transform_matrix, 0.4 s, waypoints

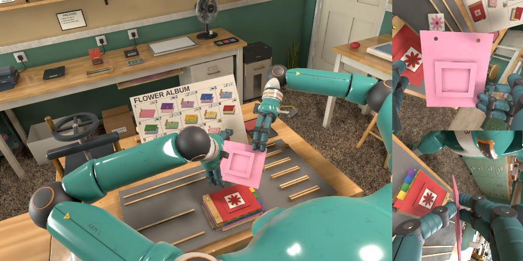R 391 -89 1099, -57 59 -58, -40 42 82, 0, tips 0 -8 145, 12 7 146, -12 7 146. L 390 28 1104, 47 -48 -74, 52 -53 67, 126, tips 0 75 145, 12 -74 146, -12 -74 146. Base. Camera -157 262 1638, 78 -23 -59, -35 -93 -10
right matrix: -0.722 -0.396 -0.567 0.391 -0.692 0.419 0.588 -0.089 0.005 0.817 -0.576 1.099; gripper: 0.000; thumb: 0.000 -0.008 0.145; index: 0.012 0.007 0.146; middle: -0.012 0.007 0.146
left matrix: 0.718 0.516 0.467 0.390 0.696 -0.530 -0.483 0.028 -0.002 0.672 -0.740 1.104; gripper: 0.126; thumb: 0.000 0.075 0.145; index: 0.012 -0.074 0.146; middle: -0.012 -0.074 0.146
base: 0.000 0.000 0.000

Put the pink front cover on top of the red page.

right matrix: -0.722 -0.397 -0.567 0.391 -0.692 0.418 0.589 -0.089 0.004 0.817 -0.576 1.099; thumb: 0.000 0.013 0.133; index: 0.012 -0.010 0.137; middle: -0.012 -0.012 0.136
left matrix: 0.718 0.540 0.438 0.416 0.696 -0.542 -0.471 0.003 -0.017 0.643 -0.765 1.060; index: 0.012 -0.073 0.146
